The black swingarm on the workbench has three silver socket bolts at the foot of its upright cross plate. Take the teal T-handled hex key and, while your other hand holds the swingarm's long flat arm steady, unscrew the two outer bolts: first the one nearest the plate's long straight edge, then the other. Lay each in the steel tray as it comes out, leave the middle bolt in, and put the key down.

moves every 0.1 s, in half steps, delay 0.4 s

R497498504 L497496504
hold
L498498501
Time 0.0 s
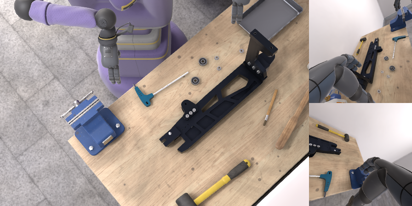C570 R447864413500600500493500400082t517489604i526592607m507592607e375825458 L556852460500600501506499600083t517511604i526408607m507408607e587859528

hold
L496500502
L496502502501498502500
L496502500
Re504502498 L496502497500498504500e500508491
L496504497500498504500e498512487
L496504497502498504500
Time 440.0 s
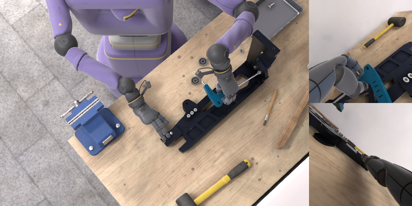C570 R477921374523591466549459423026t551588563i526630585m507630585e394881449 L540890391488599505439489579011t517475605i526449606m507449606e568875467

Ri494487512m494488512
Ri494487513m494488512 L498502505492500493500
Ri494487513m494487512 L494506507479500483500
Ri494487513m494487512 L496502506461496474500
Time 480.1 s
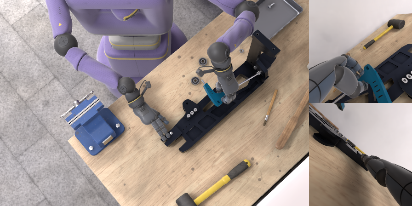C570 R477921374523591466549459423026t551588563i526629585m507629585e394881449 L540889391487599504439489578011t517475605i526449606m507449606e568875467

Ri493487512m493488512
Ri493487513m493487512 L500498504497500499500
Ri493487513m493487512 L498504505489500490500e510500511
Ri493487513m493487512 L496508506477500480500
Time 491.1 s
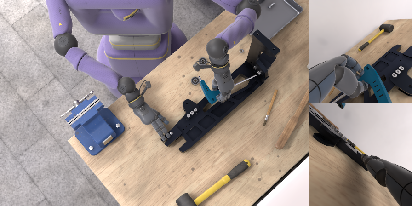C570 R477921374523591466549459423026t551588563i526630584m507630584e394881449 L537885393478597499447489584011t517475605i526449606m507449606e572874472

Ri493487513m493488512 L502496504
Ri493487513m493487512 L500494504
Ri493486513m493487512 L501490506
Ri493486513m493487513 L501488506
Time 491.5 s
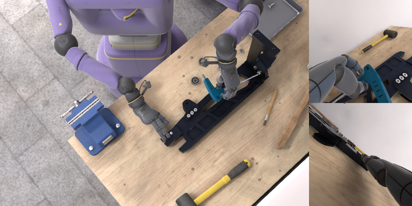C570 R477921374523591466549459423026t551588563i526630584m507630584e394881449 L540883393472596495446489583011t517475605i526449606m507449606e573874474

Ri493487513m493487512 L500488504
Ri493487513m493488512 L498494501501498497500
Ri493487513m493488512 L496502497504498494500
Ri493487513m493487512 L496514491508496489500
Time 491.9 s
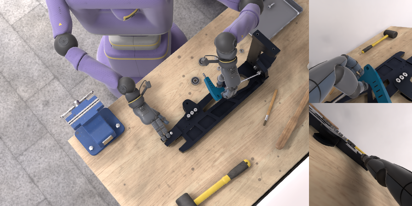C570 R477921374523591466549459423026t551588563i526630585m507630585e394881449 L540881394472596495446489583011t517475605i526449606m507449606e574873474

Ri493486513m493487512 L498524486511492486500
Ri493486513m493487512 L499532485513490485500
Ri493487513m493487512 L500534487513492485500
Ri493487513m493488512 L497532495510496484500
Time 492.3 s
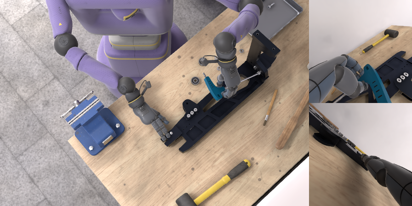C570 R477921374523591466549459423026t551588563i526630584m507630584e394881449 L540882393476597497444489582011t517475605i526449606m507449606e572873472

Ri493487513m493488512 L495528503507502483500
Ri493487513m493487513 L494516505506504488500
Ri493486513m493487513 L498506505
Ri493486513m493487513
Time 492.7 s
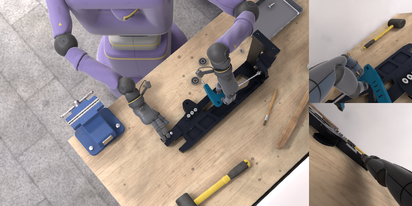C570 R477921374523591466549459423026t551588563i526630584m507630584e394881449 L540889391487599504439489578011t517475605i526449606m507449606e568875467

Ri493486513m493487513
Ri493486513m493487512 L502498504499498498500
Ri493486513m493487512 L498504505491500491500
Ri493487513m493487512 L494510507479500483500
Ri493487513m493487512 L496506506462496476500
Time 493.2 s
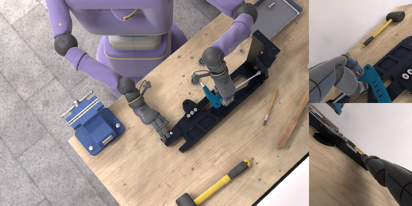C570 R477921374523591466549459423026t551588563i526630585m507630585e394881449 L539892391492599506440490579011t517475605i526449606m507449606e568875466

Ri493487513m493488512 L498496505445490469500
Ri493487513m493487512 L500490504435486462500e516516524
Ri493486513m493487512 L501490502433486461500t505463480e510518517
Ri493486513m493487513 L501492502435486462500e501524506
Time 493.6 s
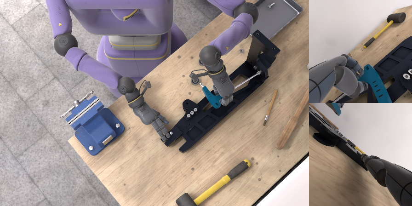C570 R477921374523591466549459423026t551588563i526630585m507630585e394881449 L539893391503600491438509578011t517475605i526449606m507449606e570877470

Ri493486513m493487513 L500494500441486464500e491528495
Ri493487513m493487512 L498496501452488470500
Ri493487513m493487512 L496498502467490478500
Ri493487513m493487512 L496500500486494489500
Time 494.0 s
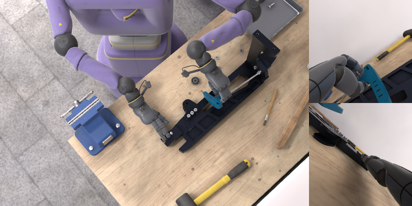C570 R477921374523591466549459423026t551588563i526630585m507630585e394881449 L540892390528584453440553559011t517475605i526449606m507449606e572881473

Ri493487513m493487512 L496506497505498497500
Ri493487513m493487513 L494506496512500501500
Ri493487513m493487513 L491500495
Ri493486513m493487513 L491494495501500502500
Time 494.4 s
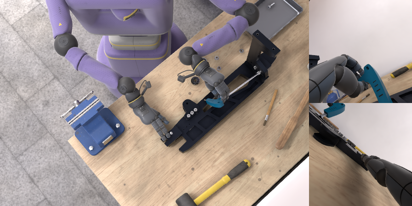C570 R477921374523591466549459423026t551588563i526630585m507630585e394881449 L540891390547559434449579534011t517475605i526449606m507449606e570885472

Ri493486513m493487513 L492492497499500503500
Ri493486513m493487513 L488494499512506512500
Ri493486513m493487512 L484496499530512521500
Ri493486513m493487512 L483496501548518530500
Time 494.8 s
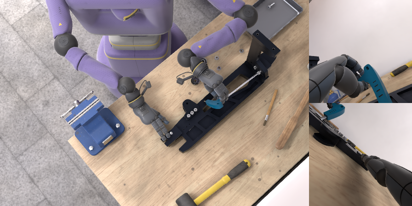C570 R477921374523591466549459423026t551588563i526630584m507630584e394881449 L539892389546562437448577538011t517475605i526449606m507449606e569885470

Ri493487513m493487512 L482496504560522538500
Ri493487513m493487512 L484494508566524542500e502468495
Ri493487513m493488512 L484494508567526543500e497466488
Ri493487513m493487512 L486492509564526542500
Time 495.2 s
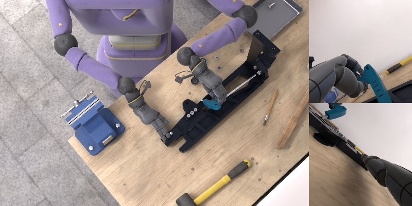C570 R477921374523591466549459423026t551588563i526630585m507630585e394881449 L536892389535576445443564551011t517475605i526449606m507449606e569883470

Ri493486513m493487513 L489492510549520534500
Ri493486513m493487513 L494494510532512520500
Ri493486513m493487513 L498496505515506508500
Ri493486513m493487513
